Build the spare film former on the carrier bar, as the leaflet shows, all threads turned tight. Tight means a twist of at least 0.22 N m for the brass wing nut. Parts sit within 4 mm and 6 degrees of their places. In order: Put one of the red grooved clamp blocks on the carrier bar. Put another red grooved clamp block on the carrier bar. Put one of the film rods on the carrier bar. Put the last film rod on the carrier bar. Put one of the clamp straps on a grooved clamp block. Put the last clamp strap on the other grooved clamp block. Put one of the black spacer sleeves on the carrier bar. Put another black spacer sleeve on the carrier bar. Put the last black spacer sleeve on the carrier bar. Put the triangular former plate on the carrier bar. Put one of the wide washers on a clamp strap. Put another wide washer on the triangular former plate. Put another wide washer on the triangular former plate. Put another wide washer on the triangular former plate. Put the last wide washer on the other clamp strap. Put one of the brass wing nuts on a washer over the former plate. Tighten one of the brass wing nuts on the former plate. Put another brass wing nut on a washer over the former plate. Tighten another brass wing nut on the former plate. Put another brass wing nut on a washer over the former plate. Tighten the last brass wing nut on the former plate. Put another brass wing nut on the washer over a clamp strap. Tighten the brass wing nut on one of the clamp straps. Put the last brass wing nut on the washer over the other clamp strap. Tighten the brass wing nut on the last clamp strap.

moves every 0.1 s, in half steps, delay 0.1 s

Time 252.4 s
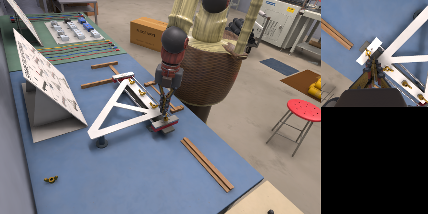C539 R519629404499600499403499523000e543472456

R547500433
R507498417
R471496421
R439496451
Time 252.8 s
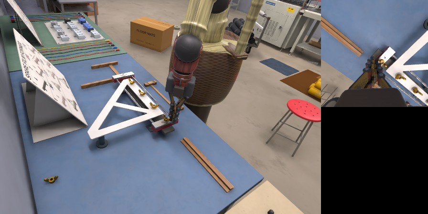C539 R526630391499600500403499523000e548475450

R420496488
R438496534
R472494571
R512496591
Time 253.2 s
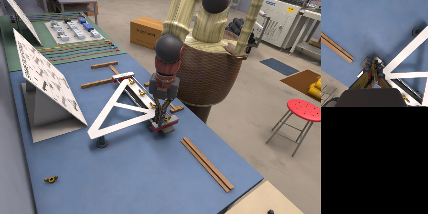C539 R512630390500600500403500523000e541478448

R536496591
R554496553
R570500507
R562500459
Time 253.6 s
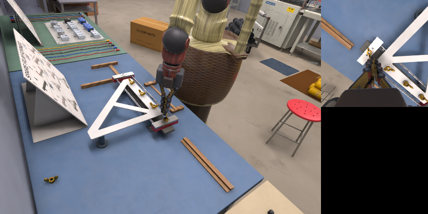C539 R520629404499600498403499523000e544472456

R541500429
R501496417
R463496424
R434496457
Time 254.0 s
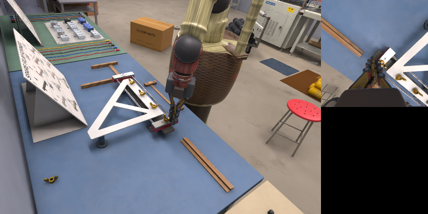C539 R525630391499600500403499523000e548475449

R421496498
R441496544
R478494576
R519496591
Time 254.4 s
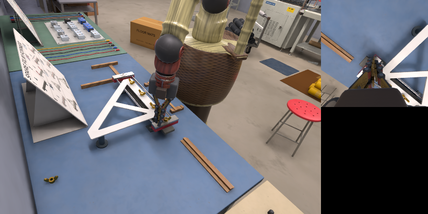C539 R512630391500600500403500523000e541478448

R543496587
R539486558
R522472528502500499526
R506468494502500499500
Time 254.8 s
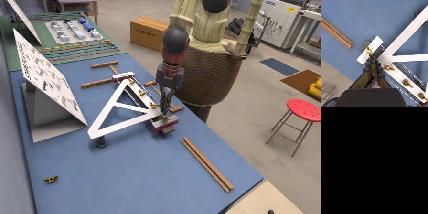C539 R519628406499600499403499523000e544472456

R502478468
R505490454
R508496451
R509496465
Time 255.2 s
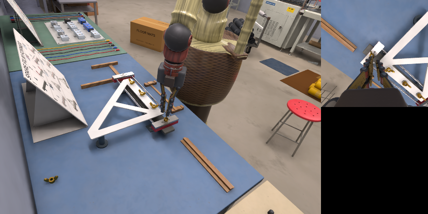C539 R519625399499600500403500523013e545471456

R504496486
hold
R499496504
hold
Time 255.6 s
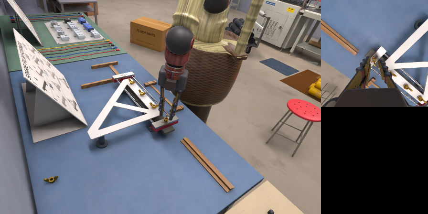C539 R520625395499600500403499523026e546472453

R503500501
R503510501
R502522499
R502526499
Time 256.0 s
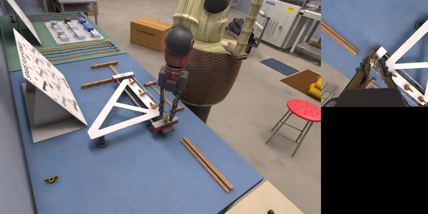C539 R520627395500600500403500523026e545473453

R503522501500508500482
R501510504498542501500
R502502506498574501500
R501496504501578502500
